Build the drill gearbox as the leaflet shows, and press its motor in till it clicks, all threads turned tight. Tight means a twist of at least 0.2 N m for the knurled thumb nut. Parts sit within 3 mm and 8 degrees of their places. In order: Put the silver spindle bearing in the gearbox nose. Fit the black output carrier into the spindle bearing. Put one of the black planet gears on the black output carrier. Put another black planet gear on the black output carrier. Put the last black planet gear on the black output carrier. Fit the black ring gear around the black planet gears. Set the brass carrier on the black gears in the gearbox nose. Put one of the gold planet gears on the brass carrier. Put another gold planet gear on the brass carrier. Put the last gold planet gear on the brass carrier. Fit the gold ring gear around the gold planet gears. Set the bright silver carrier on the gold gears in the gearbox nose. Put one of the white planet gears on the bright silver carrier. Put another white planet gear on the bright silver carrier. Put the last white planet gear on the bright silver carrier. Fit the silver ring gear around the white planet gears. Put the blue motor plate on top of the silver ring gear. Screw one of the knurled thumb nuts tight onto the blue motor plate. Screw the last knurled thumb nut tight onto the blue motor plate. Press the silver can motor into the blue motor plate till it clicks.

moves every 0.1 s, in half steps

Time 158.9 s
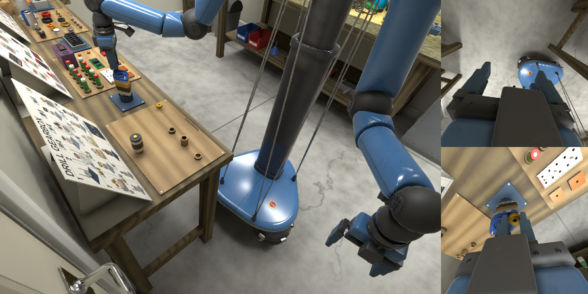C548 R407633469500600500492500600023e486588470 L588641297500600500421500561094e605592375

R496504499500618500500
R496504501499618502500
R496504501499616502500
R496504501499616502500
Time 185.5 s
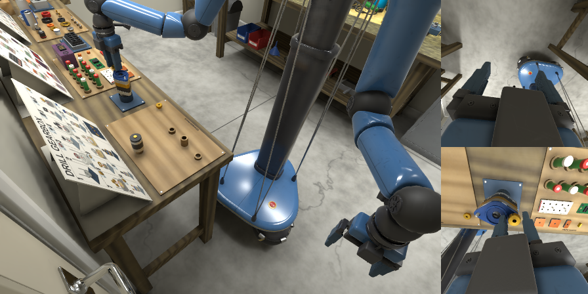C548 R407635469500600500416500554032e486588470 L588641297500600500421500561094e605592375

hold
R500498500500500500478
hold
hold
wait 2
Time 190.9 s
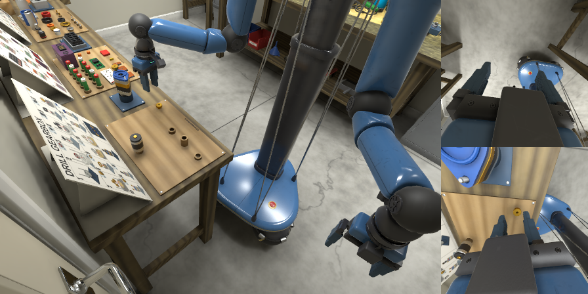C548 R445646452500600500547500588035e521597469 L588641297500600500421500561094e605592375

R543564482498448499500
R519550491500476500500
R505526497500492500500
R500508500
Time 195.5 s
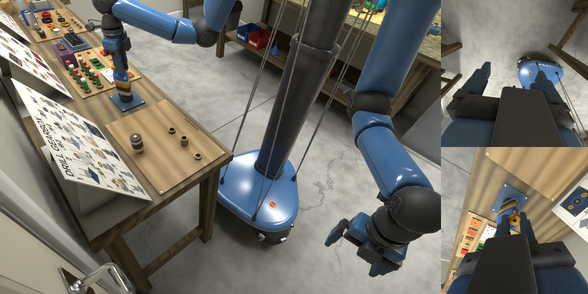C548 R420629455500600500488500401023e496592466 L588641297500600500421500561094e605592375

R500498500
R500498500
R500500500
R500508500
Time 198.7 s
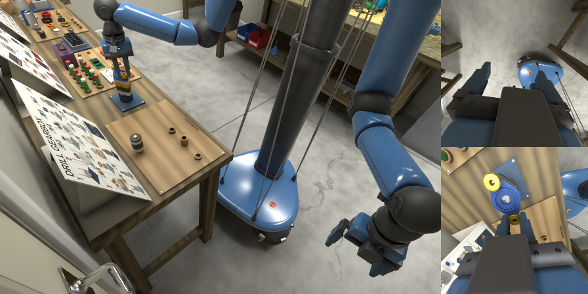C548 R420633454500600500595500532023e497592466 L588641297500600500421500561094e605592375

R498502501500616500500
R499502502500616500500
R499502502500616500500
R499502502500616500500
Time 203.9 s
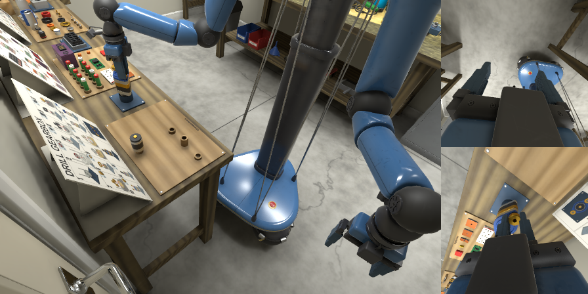C548 R419634455500600500493500400022e497592466 L588641297500600500421500561094e605592375

hold
hold
R500498500500526500500
R500498500500574500500
R500498500500606500500
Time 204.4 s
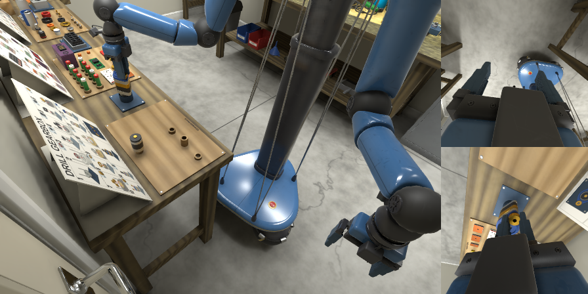C548 R419634455500600500476500403022e497592466 L588641297500600500421500561094e605592375

R500498500500616500500
R500500500500616500500
R500500500500616500500
R500500500500616500500
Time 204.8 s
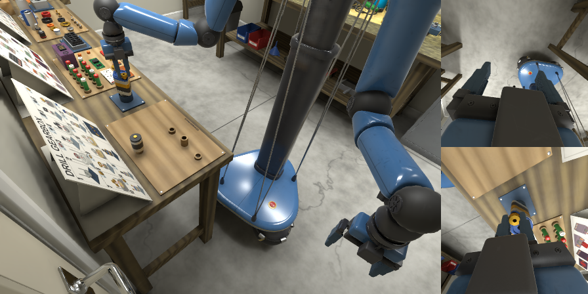C548 R420634455500600500410500456022e497592466 L588641297500600500421500561094e605592375

R500500500500618500500
R500500500500618500500
R500500500500616500500
R500500500500616500500
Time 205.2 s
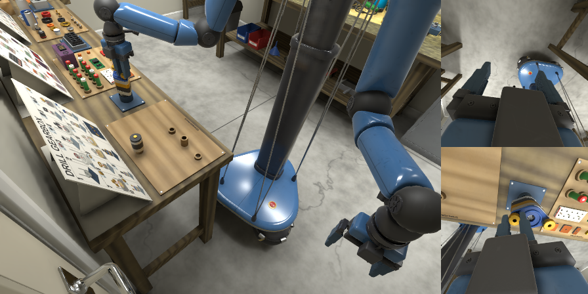C548 R420634455500600500415500553022e497592466 L588641297500600500421500561094e605592375

R498500499500616500500
R498500499500616500500
R498500499500616500500
R498500499500618500500
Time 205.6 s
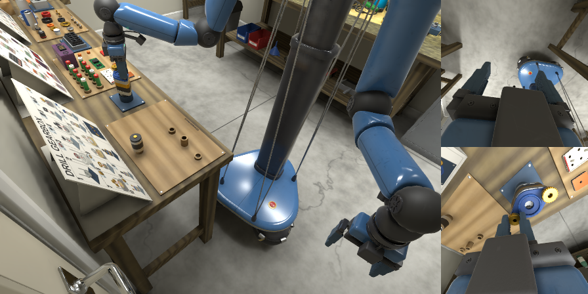C548 R420634455500600500477500597022e497592466 L588641297500600500421500561094e605592375

R498500499500618500500
R498500499500616500500
R498500501500616500500
R498500501500616500500
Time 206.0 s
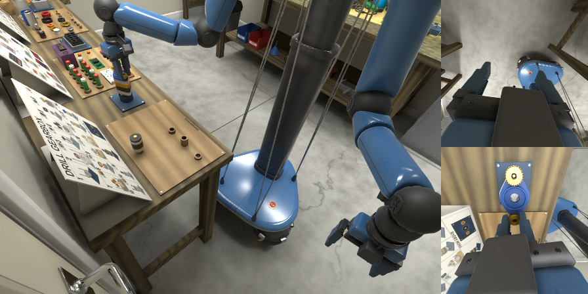C548 R420634455500600500562500578022e497592466 L588641297500600500421500561094e605592375

R499500502500618500500
R499500502500618500500
R499500502500616500500
R499500502500616500500
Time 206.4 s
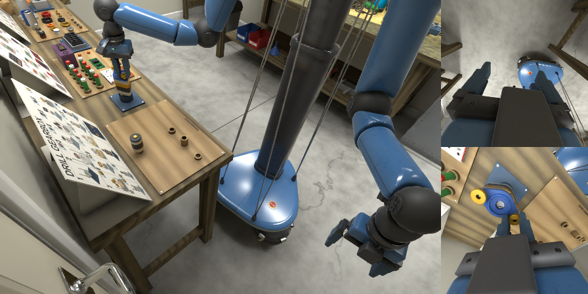C548 R420634454500600500599500489022e497592466 L588641297500600500421500561094e605592375

R499500502500618500500
R499500502500616500500
R499500502500616500500
R500500500500590500500
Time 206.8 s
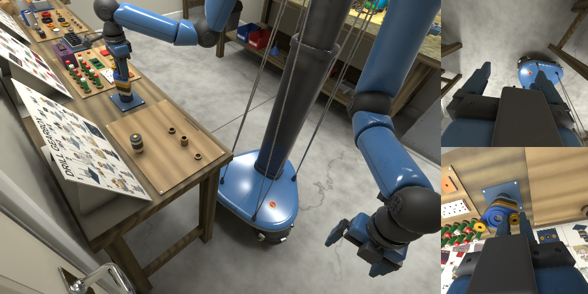C548 R419634455500600500553500415022e497592466 L588641297500600500421500561094e605592375

R500500500500542500500
hold
hold
R502500501500500500511
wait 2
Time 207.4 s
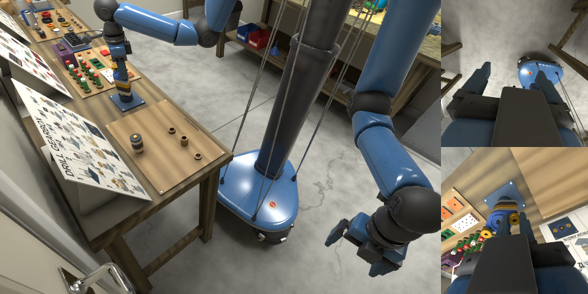C548 R419634455500600500536500407022e497592466 L588641297500600500421500561094e605592375

hold
hold
hold
R498498499500492500500
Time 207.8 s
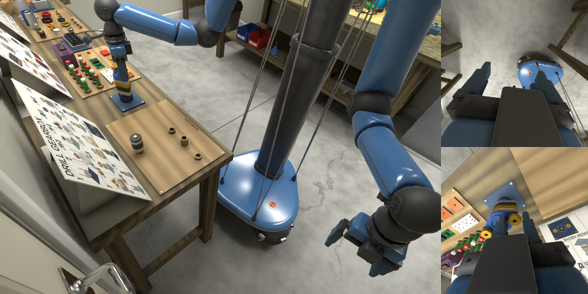C548 R420634455500600500536500407033e497593466 L588641297500600500421500561094e605592375

R498500499500450500500
R500500500500406500500
R501498502500386500500
R499498502500384500500
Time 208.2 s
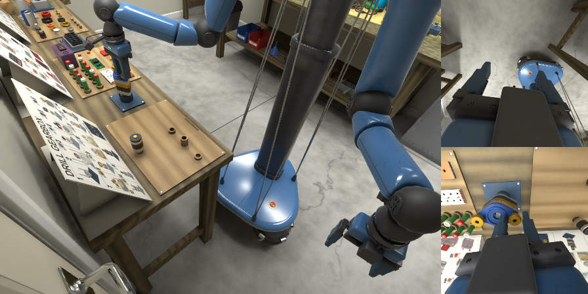C548 R420634455500600500583500444033e497592466 L588641297500600500421500561094e605592375

R500500500500384500500
R500500500500384500500
R500500500500384500500
R500500500500384500500
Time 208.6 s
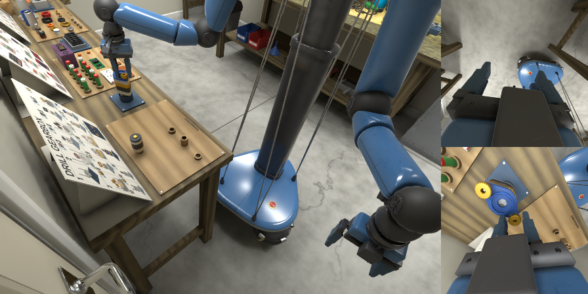C548 R419634455500600500596500529033e497592466 L588641297500600500421500561094e605592375

R500498500500384500500
R500498500500382500500
R500500500500382500500
R500500500500384500500
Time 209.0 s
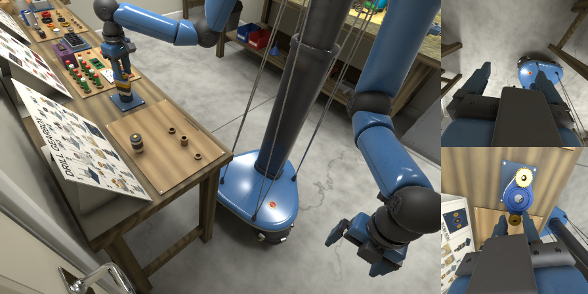C548 R419634455500600500536500593033e497592466 L588641297500600500421500561094e605592375

R502500501500384500500
R502500501500384500500
R500500500500384500500
R500498500500384500500
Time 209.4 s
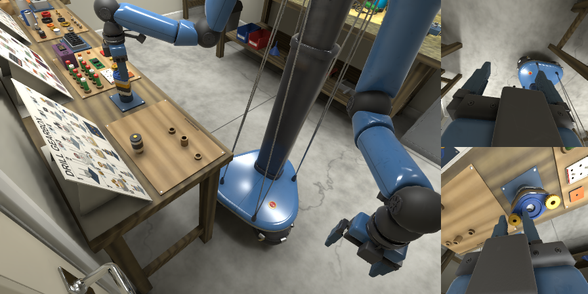C548 R420634455500600500460500592033e497592466 L588641297500600500421500561094e605592375

R500498500500384500500
R500500500500384500500
R500500500500382500500
R500500500500384500500
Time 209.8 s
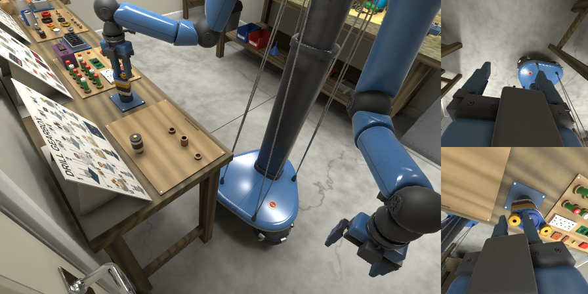C548 R420634455500600500401500515033e497592466 L588641297500600500421500561094e605592375

R500500500500384500500
R500498500500384500500
R500498500500384500500
R500500500499384502500
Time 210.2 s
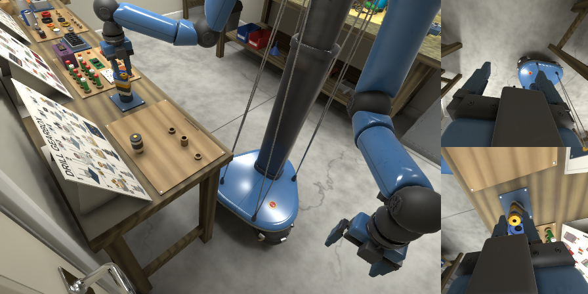C548 R419634455500600500420500441033e497592466 L588641297500600500421500561094e605592375

R500500500499384502500
R501500502500392500500
R501500502500432500500
hold
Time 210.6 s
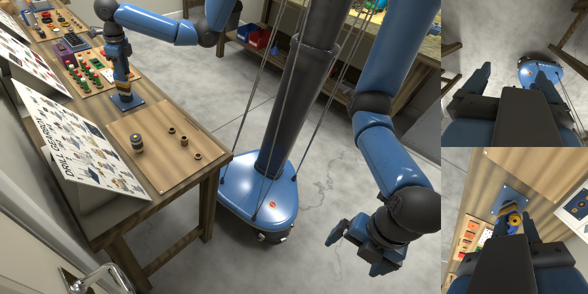C548 R420634455500600500491500400033e497592466 L588641297500600500421500561094e605592375

hold
R500498500500500500500
hold
R500500500500500500478
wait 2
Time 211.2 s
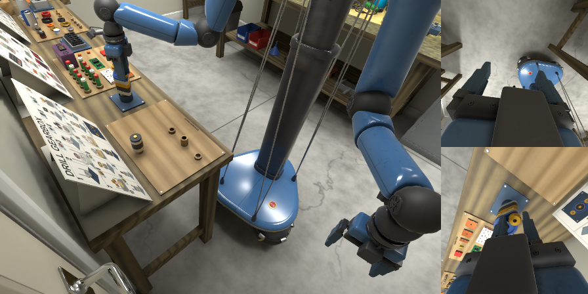C548 R419634455500600500493500400033e497592466 L588641297500600500421500561094e605592375

hold
hold
hold
R500498500500508500500
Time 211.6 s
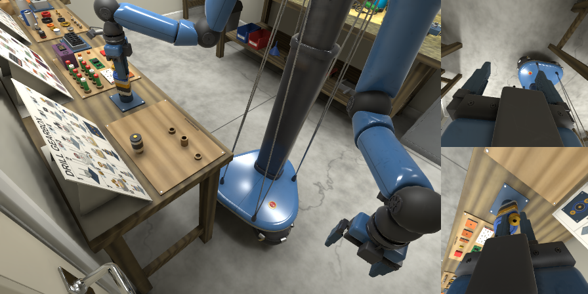C548 R419634455500600500492500400023e497592466 L588641297500600500421500561094e605592375

R500500500500550500500
R500500500500594500500
R500500500500612500500
R500500500500616500500
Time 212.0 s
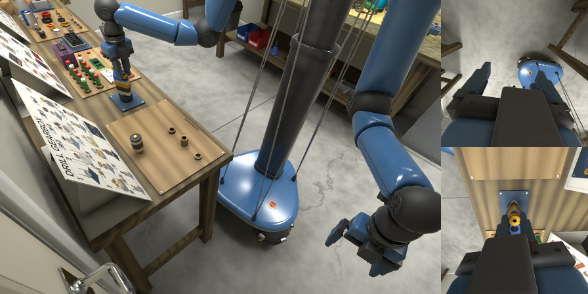C548 R420634455500600500429500429023e497592466 L588641297500600500421500561094e605592375

R500500500500618500500
R500500500500616500500
R500500500500616500500
R500500500500618500500
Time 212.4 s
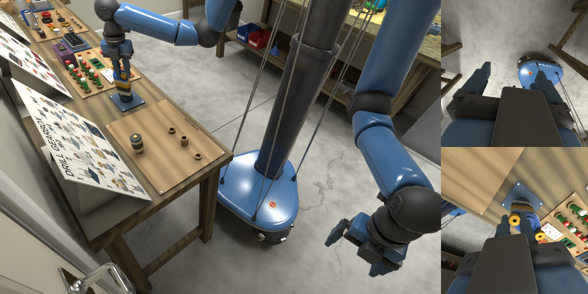C548 R420634455500600500401500511023e497593466 L588641297500600500421500561094e605592375

R500500500498618499500
R500500500498616499500
R500500500500616500500
R500500500500616500500
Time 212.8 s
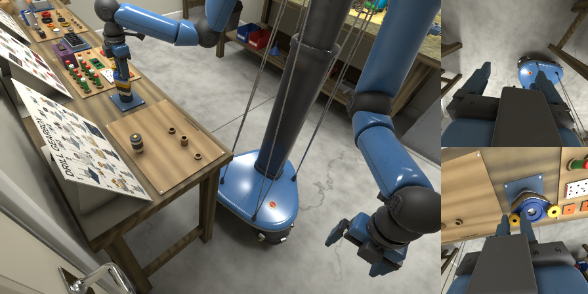C548 R420634455500600500447500585023e497593466 L588641297500600500421500561094e605592375

R500500500498618499500
R500500500498616499500
R498500499498616499500
R498500499498618499500
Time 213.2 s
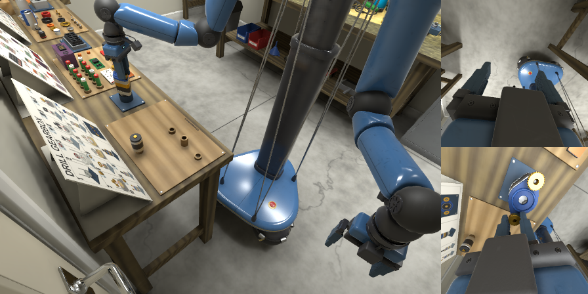C548 R420634455500600500533500594023e497592466 L588641297500600500421500561094e605592375

R500500500498616499500
R500500500498616499500
R500500500500618500500
R499500502500618500500
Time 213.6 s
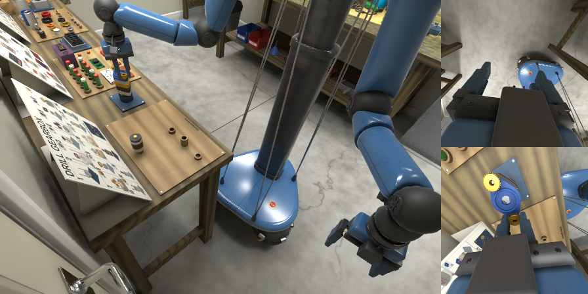C548 R420634455500600500595500533023e497592466 L588641297500600500421500561094e605592375

R499500502500616500500
R499500502500616500500
R500500500500616500500
R500500500500616500500
